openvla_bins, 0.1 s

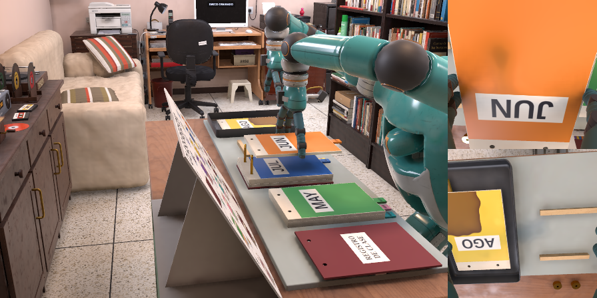R 156 -158 1452, 1 94 35, 18 34 -92, 126, tips 0 -91 135, 12 90 136, -12 91 136. L 170 -17 1185, 0 94 35, 16 35 -92, 126, tips 0 81 142, 12 -81 142, -12 -81 142. Base. Camera 488, 0 -94 -34

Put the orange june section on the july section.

128 128 128 128 128 128 255 128 128 128 128 128 128 128 128 128 124 128 127 128 128 128 255 128 128 128 128 128 128 128 128 128 128 128 128
